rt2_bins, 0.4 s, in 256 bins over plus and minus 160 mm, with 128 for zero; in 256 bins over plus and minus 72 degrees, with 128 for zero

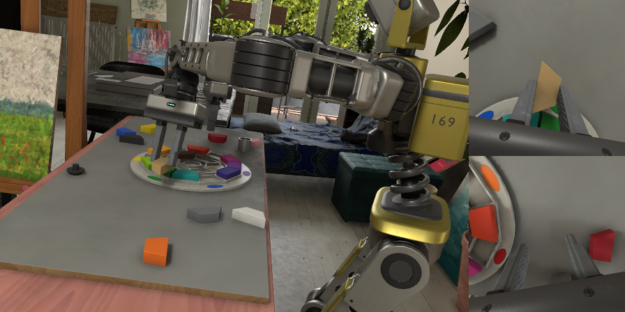R 502 -7 984, 5 2 -100, 57 -82 1, 49. L 433 349 983, -1 32 -95, 100 4 0, 28. Base. Camera 0 1116 1266, 33 -90 -29, -92 -38 12

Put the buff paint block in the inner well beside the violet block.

0 133 86 128 127 131 119 142 116 49 128 130 127 145 196 128 128 128
